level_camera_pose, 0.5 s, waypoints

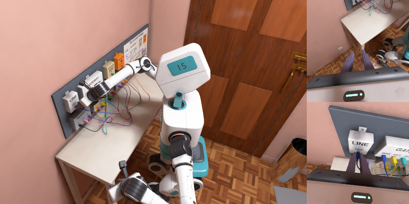R -374 838 893, -62 73 29, 41 0 91, 14. L -107 883 455, -35 81 47, 80 0 60, 31. Base. Camera 1117, 4 66 75, 100 -6 0
R407710473438573529541500591014 L473721364465581547580500560031 B500500500

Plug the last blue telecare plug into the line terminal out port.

R405710474437572529541500591000
